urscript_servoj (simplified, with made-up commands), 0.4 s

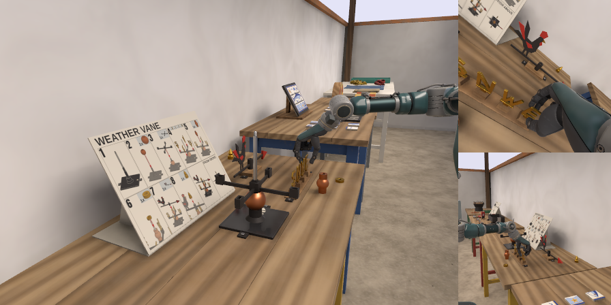R joints 75 58 -81 100 66 -53 27, 601 -200 68, 0 1 -100, 94 33 1, 21, tips 15 29 124, 24 64 126, 6 65 125, -10 40 66, -22 40 59. Torso joints 609. Base. Camera -1 791 429, 68 -67 -28, -71 -71 -2
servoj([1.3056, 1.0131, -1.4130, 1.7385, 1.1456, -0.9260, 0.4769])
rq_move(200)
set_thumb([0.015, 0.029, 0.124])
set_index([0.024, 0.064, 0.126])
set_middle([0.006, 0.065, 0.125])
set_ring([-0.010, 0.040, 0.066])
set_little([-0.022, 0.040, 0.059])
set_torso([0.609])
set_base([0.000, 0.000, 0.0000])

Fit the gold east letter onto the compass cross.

rq_move(239)
set_thumb([0.015, 0.035, 0.124])
set_index([0.024, 0.054, 0.125])
set_middle([0.006, 0.057, 0.125])
set_base([0.000, 0.000, -0.0001])
